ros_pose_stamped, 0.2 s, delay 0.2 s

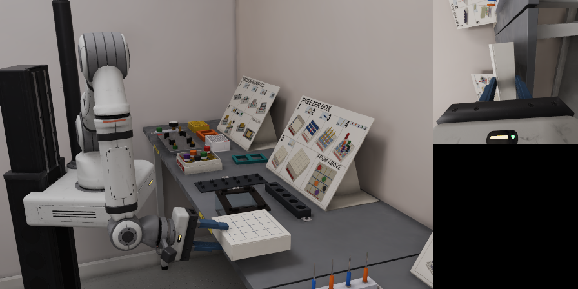R 442 -265 915, 88 41 -25, -23 -10 -97, 41. Base. Camera 554 -1178 1410, -12 95 -28, 99 12 -3
pose: {position: {x: 0.4422, y: -0.2648, z: 0.9146}, orientation: {x: -0.666, y: 0.425, z: -0.327, w: 0.518}}
gripper: {position: 0.0409}
base: {forward: 0.0000, left: 0.0000, turn_left: 0.000}

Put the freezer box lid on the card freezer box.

pose: {position: {x: 0.4411, y: -0.2639, z: 0.9663}, orientation: {x: -0.663, y: 0.424, z: -0.328, w: 0.523}}
gripper: {position: 0.0340}
